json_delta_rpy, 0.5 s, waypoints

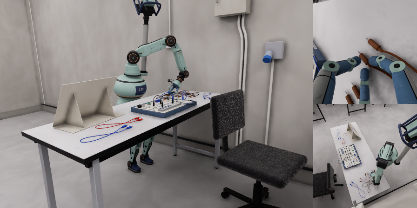R 266 173 773, -17 -73 -67, 15 65 -75, 18, tips 0 -17 147, 15 9 146, -15 8 146. Base. Camera 1510 -1540 1174, -62 75 -23, 78 63 -3

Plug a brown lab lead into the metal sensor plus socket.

{"arm": {"position": {"x": 0.1, "y": 0.1, "z": -7.2}, "rotation": {"roll": -0.3, "pitch": -0.4, "yaw": -0.4}, "thumb": {"thumb_x": 0.0, "thumb_y": 0.1, "thumb_z": -0.1}, "index": {"index_x": -0.2, "index_y": -0.2, "index_z": -0.1}, "middle": {"middle_x": -0.1, "middle_y": 0.1, "middle_z": 0.0}}, "base": {"forward": -0.1, "left": -0.2, "turn_left": 0.0}}
